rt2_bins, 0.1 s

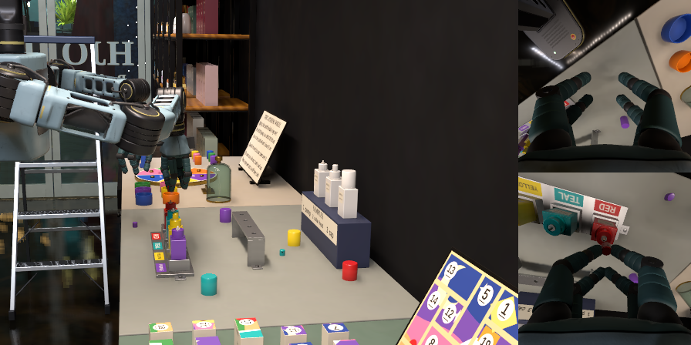R 433 109 144, 7 4 -100, -25 97 2, 7, tips 19 -9 130, 19 14 131, -19 5 130, -19 -5 130. L 329 329 150, 0 0 -100, 55 83 0, 36, tips 19 26 131, 19 -26 131, -19 -26 131, -19 26 131. Base. Camera 314 -1676 523, 18 97 -19, 98 -18 2

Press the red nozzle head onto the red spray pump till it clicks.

0 128 128 124 128 128 128 255 128 128 128 128 127 127 128 128 128 128 128 127 128 128 128 128 128 128 173 128 128 128 128 128 128 128 128 128 128 128 128 128 128 128
